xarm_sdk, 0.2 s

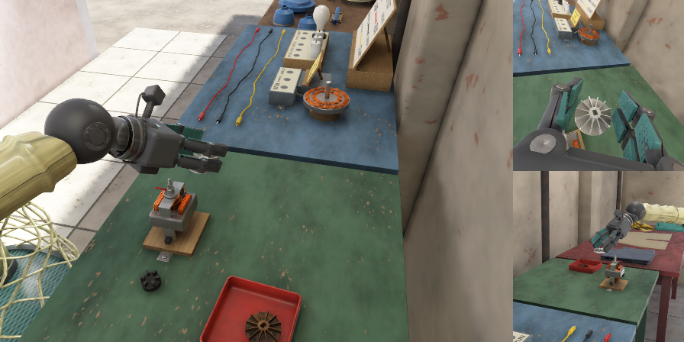R 733 92 966, 36 76 -55, 91 -42 1, 57. Camera 1027 -427 1389, -27 73 -63, 94 35 0
arm.set_servo_cartesian([733.2, 91.7, 965.6, 179.4, -56.9, 65.6])
arm.set_gripper_position(435)

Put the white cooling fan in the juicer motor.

arm.set_servo_cartesian([708.6, 86.2, 962.5, 180.1, -57.1, 66.4])
arm.set_gripper_position(414)
